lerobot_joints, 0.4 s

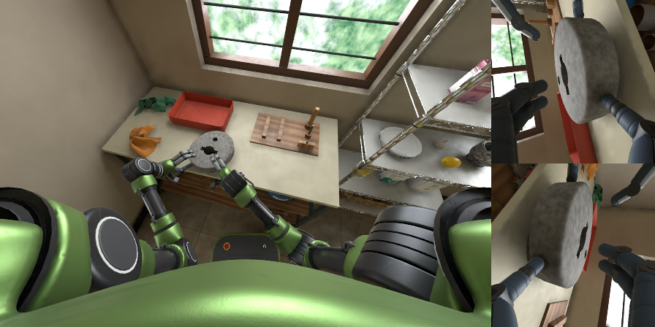R joints -48 -3 114 -13 -84 10, 473 133 120, 79 50 -35, 22 30 93, 70, tips 0 -47 145, 12 40 146, -12 40 146. L joints 31 -5 118 28 -100 -76, 492 263 123, 62 -69 -36, -14 35 -92, 69, tips 0 46 145, 12 -40 146, -12 -40 146. Torso joints 567. Base. Camera 90 2 796, 49 0 -87, 0 -100 0
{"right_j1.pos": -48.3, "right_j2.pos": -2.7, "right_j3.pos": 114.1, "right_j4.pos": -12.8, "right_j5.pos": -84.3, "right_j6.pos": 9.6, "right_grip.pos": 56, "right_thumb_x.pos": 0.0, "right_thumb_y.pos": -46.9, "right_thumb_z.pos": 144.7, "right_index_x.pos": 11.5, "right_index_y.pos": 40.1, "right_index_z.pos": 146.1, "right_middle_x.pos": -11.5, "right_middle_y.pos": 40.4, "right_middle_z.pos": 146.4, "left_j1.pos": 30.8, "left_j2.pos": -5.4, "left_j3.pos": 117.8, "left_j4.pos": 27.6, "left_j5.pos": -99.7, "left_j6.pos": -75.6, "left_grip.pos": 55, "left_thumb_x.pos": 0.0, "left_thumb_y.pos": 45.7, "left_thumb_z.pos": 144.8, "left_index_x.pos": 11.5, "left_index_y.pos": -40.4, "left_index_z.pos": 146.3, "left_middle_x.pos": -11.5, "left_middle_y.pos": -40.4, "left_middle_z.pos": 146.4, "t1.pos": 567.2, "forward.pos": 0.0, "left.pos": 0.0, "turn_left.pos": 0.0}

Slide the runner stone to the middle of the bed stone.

{"right_j1.pos": -42.0, "right_j2.pos": 1.7, "right_j3.pos": 108.9, "right_j4.pos": -10.3, "right_j5.pos": -81.3, "right_j6.pos": 4.1, "right_grip.pos": 44, "right_thumb_x.pos": 0.0, "right_thumb_y.pos": -38.3, "right_thumb_z.pos": 146.0, "right_index_x.pos": 11.5, "right_index_y.pos": 40.5, "right_index_z.pos": 146.1, "right_middle_x.pos": -11.5, "right_middle_y.pos": 40.1, "right_middle_z.pos": 146.5, "left_j1.pos": 25.7, "left_j2.pos": 0.1, "left_j3.pos": 111.2, "left_j4.pos": 27.3, "left_j5.pos": -96.0, "left_j6.pos": -72.0, "left_grip.pos": 43, "left_thumb_x.pos": 0.0, "left_thumb_y.pos": 39.7, "left_thumb_z.pos": 145.9, "left_index_x.pos": 11.5, "left_index_y.pos": -40.8, "left_index_z.pos": 146.3, "left_middle_x.pos": -11.5, "left_middle_y.pos": -39.9, "left_middle_z.pos": 146.4, "t1.pos": 567.0, "forward.pos": 0.9, "left.pos": -0.1, "turn_left.pos": -0.1}
